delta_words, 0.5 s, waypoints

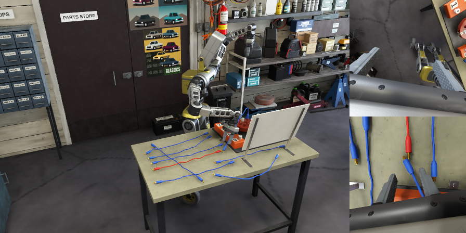R 332 1074 1712, -26 95 -18, -58 0 81, 46. L 618 631 2414, 0 100 0, -42 0 -91, 110. Base. Camera 1151, -2 45 89, 100 4 0

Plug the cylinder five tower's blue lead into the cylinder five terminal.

R left 16 down 37 near 9 tipnear 4 ccw 16 tipleft 4 close 21 L right 0 B500500500
